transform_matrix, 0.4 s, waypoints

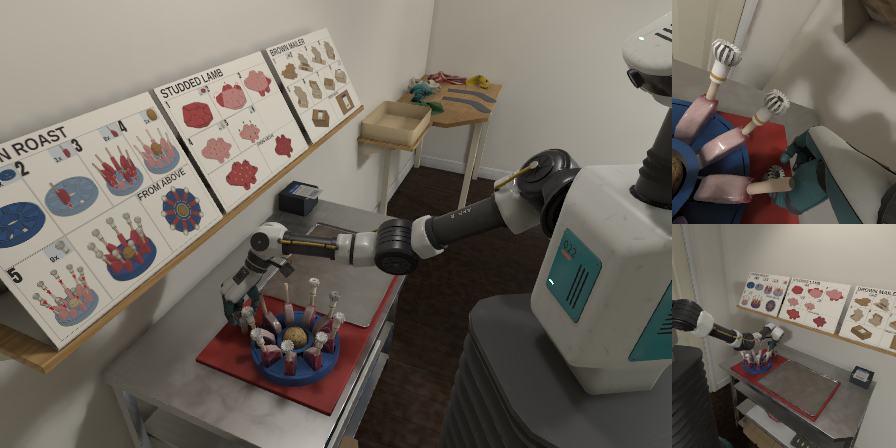R 587 -394 66, -1 0 -100, 86 50 -1, 20, tips 15 22 124, 15 71 125, 6 43 74, -10 40 66, -21 39 59. Base. Camera 468 443 884, -11 -83 -54, -99 11 3
matrix: -0.503 0.864 -0.006 0.587 0.864 0.503 0.000 -0.394 0.003 -0.005 -1.000 0.066; gripper: 0.020; thumb: 0.015 0.022 0.124; index: 0.015 0.071 0.125; middle: 0.006 0.043 0.074; ring: -0.010 0.040 0.066; little: -0.021 0.039 0.059
base: 0.000 0.000 0.000

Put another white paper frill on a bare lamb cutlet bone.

matrix: -0.503 0.864 -0.004 0.587 0.864 0.503 -0.001 -0.394 0.001 -0.004 -1.000 0.056; gripper: 0.012; thumb: 0.015 0.026 0.124; index: 0.015 0.064 0.126; ring: -0.010 0.041 0.066
